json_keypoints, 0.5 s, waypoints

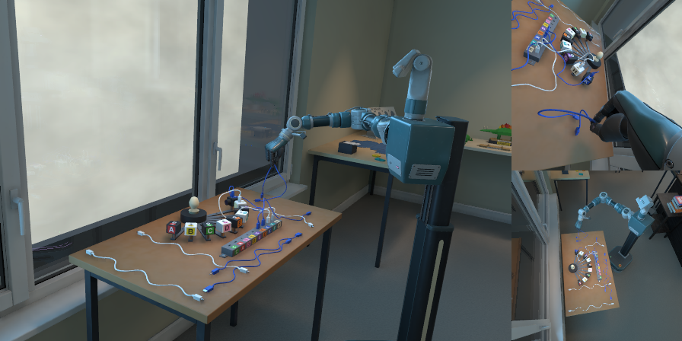R 494 -486 185, 5 -10 -99, 87 50 -1, 0, tips 14 42 124, 17 51 125, 6 45 63, -10 43 56, -22 42 51. Base. Camera 745 1562 714, -8 -96 -26, -100 6 7
{"arm": {"points": [488.5, -474.2, 303.9, 485.2, -490.7, 184.7, 502.6, -480.7, 184.5], "thumb": [14.2, 42.5, 124.2], "index": [16.9, 50.9, 125.4], "middle": [6.5, 45.1, 62.6], "ring": [-10.5, 43.1, 55.7], "little": [-22.0, 41.9, 50.6]}, "base": [0.0, 0.0, 0.000]}

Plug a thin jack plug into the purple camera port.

{"arm": {"points": [435.6, -457.1, 242.1, 431.8, -473.7, 122.9, 449.9, -465.2, 122.8], "thumb": [20.6, 82.4, 100.5], "index": [26.0, 11.2, 98.3], "middle": [6.5, 45.2, 62.5], "ring": [-10.7, 43.4, 55.6], "little": [-21.3, 41.0, 51.2]}}
